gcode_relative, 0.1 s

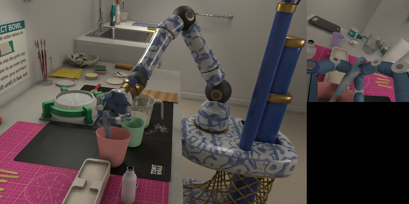R 458 407 176, 26 95 -18, 97 -26 -1, 15, tips 0 -20 130, 11 8 130, -10 8 130. Base. Camera 294 1059 549, 3 -91 -41, -99 -8 10

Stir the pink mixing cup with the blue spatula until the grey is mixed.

G91 G1 X1.1 Y-1.2 Z1.9 A2.6 B-1.1 C0.0 S0.8
